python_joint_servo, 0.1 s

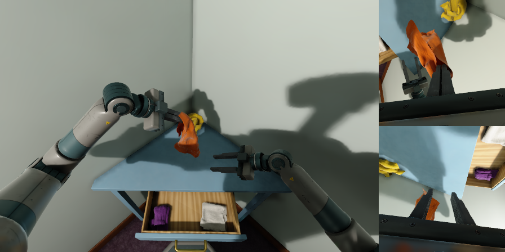R joints 4 37 -22 119 -110 59 -47, 482 -115 948, 28 77 -57, -96 28 -9, 49. L joints 42 30 -40 127 -122 80 -29, 564 21 1143, 36 -65 -67, 90 5 43, 2. Torso joints 874. Base. Head 0 49. Camera 133 0 1596, 66 0 -75, 0 -100 0
right.servo_j([0.066, 0.647, -0.386, 2.076, -1.917, 1.035, -0.822])
right.gripper.move(0.049)
left.servo_j([0.739, 0.525, -0.690, 2.217, -2.125, 1.400, -0.503])
left.gripper.move(0.002)
torso.move(0.874)
base.move(0.000, 0.000, 0.000)
head.move(0.000, 0.848)

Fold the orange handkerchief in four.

left.servo_j([0.801, 0.495, -0.773, 2.226, -2.227, 1.526, -0.448])
